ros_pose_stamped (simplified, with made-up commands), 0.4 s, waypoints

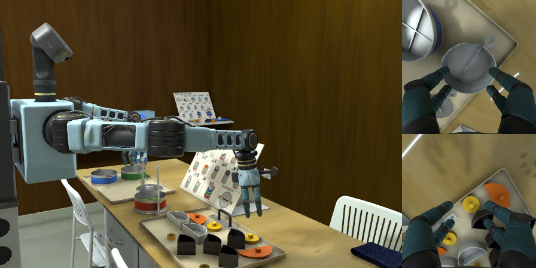R 579 -410 112, 12 -10 -99, -64 -77 0, 53, tips 19 -35 131, 19 34 131, -19 35 131, -19 -35 131. L 537 463 93, 0 0 -100, 84 55 0, 66, tips 18 41 131, 19 -40 131, -19 -41 131, -19 41 131. Base. Camera -167 -1255 524, 54 83 -16, 84 -54 1
right_pose: {position: {x: 0.5793, y: -0.4099, z: 0.1116}, orientation: {x: 0.937, y: -0.340, z: 0.077, w: 0.028}}
right_gripper: {position: 0.0525}
right_thumb: {thumb_x: 0.0185, thumb_y: -0.0345, thumb_z: 0.1312}
right_index: {index_x: 0.0186, index_y: 0.0342, index_z: 0.1310}
right_middle: {middle_x: -0.0186, middle_y: 0.0346, middle_z: 0.1314}
right_ring: {ring_x: -0.0186, ring_y: -0.0353, ring_z: 0.1313}
left_pose: {position: {x: 0.5369, y: 0.4629, z: 0.0933}, orientation: {x: -0.476, y: -0.879, z: 0.001, w: 0.002}}
left_gripper: {position: 0.0656}
left_thumb: {thumb_x: 0.0185, thumb_y: 0.0413, thumb_z: 0.1312}
left_index: {index_x: 0.0186, index_y: -0.0405, index_z: 0.1311}
left_middle: {middle_x: -0.0186, middle_y: -0.0407, middle_z: 0.1311}
left_ring: {ring_x: -0.0186, ring_y: 0.0410, ring_z: 0.1311}
base: {forward: 0.0000, left: 0.0000, turn_left: 0.000}

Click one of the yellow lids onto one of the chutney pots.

right_pose: {position: {x: 0.5853, y: -0.4246, z: 0.0858}, orientation: {x: 0.934, y: -0.347, z: 0.083, w: 0.031}}
right_gripper: {position: 0.0527}
right_thumb: {thumb_x: 0.0185, thumb_y: -0.0343, thumb_z: 0.1311}
right_index: {index_x: 0.0186, index_y: 0.0349, index_z: 0.1315}
right_middle: {middle_x: -0.0186, middle_y: 0.0343, middle_z: 0.1314}
right_ring: {ring_x: -0.0186, ring_y: -0.0349, ring_z: 0.1313}
left_pose: {position: {x: 0.5368, y: 0.4630, z: 0.0932}, orientation: {x: -0.476, y: -0.879, z: 0.001, w: 0.002}}
left_gripper: {position: 0.0657}
left_thumb: {thumb_x: 0.0185, thumb_y: 0.0417, thumb_z: 0.1312}
left_index: {index_x: 0.0186, index_y: -0.0408, index_z: 0.1311}
left_middle: {middle_x: -0.0186, middle_y: -0.0405, middle_z: 0.1311}
left_ring: {ring_x: -0.0186, ring_y: 0.0413, ring_z: 0.1311}
base: {forward: -0.0002, left: 0.0000, turn_left: 0.000}
